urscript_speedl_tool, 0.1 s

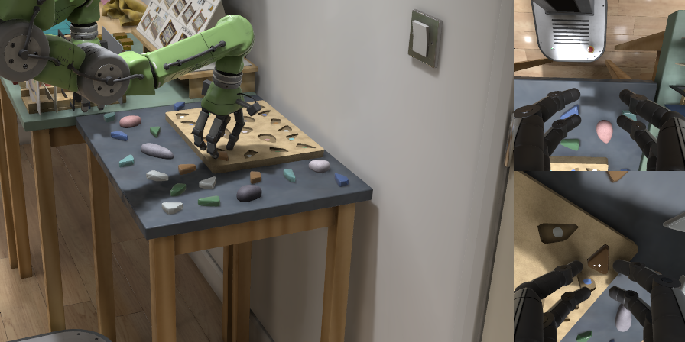R -70 718 1683, -15 98 10, -56 0 -83, 36, tips 18 -27 146, 18 24 146, -18 19 144, -18 -19 144. L -364 677 1833, 1 100 1, -40 0 92, 47, tips 18 32 147, 18 -31 147, -18 -31 147, -18 31 147. Base. Camera 757, 1 42 91, 100 -2 0

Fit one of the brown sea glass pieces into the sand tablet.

speedl(in_tool([-0.041, 0.079, -0.032, -0.02, 0.00, -0.09]), a=5) # right
rq_move(168) # right
set_thumb([0.000, 0.023, 0.006]) # right
set_index([0.000, 0.000, 0.000]) # right
set_middle([0.000, 0.009, 0.005]) # right
set_ring([0.000, -0.009, 0.005]) # right
speedl(in_tool([-0.003, 0.001, 0.001, 0.00, 0.00, 0.00]), a=5) # left
rq_move(160) # left
set_thumb([0.000, 0.000, 0.000]) # left
set_index([0.000, 0.000, 0.000]) # left
set_middle([0.000, 0.000, 0.000]) # left
set_ring([0.000, 0.000, 0.000]) # left
set_base([0.000, 0.000, 0.00])
